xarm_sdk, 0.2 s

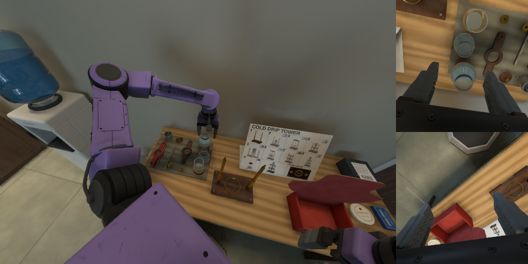R 281 -158 414, 0 0 -100, 0 100 0, 94. L 471 329 276, -1 0 -100, -50 86 0, 71. Base. Head 43 48. Camera 108 54 792, 49 46 -74, 68 -73 0
right.set_servo_cartesian([280.5, -158.5, 414.4, 179.9, 0.0, 180.0])
right.set_gripper_position(850)
left.set_servo_cartesian([471.1, 328.6, 275.9, 179.9, -0.5, -149.8])
left.set_gripper_position(638)
base.move(0.0, 0.0, 0.0)
head.move(43.0, 47.9)

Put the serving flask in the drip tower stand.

right.set_servo_cartesian([280.5, -158.7, 414.6, 180.0, 0.0, 179.9])
left.set_servo_cartesian([469.7, 341.2, 208.8, 180.1, -0.3, -149.7])
